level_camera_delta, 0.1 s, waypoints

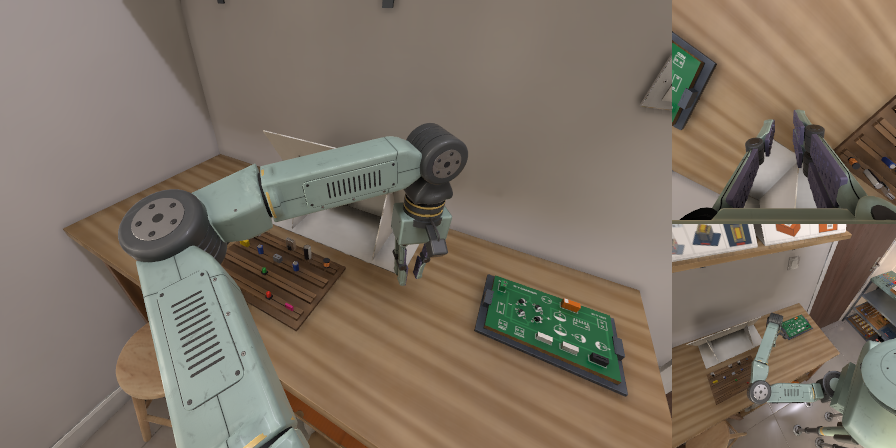R 144 428 394, 1 100 1, -99 1 -12, 23. Base. Camera 540, 0 62 78, 100 0 0

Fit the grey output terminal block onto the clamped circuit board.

R445501508499481501500 B500500500
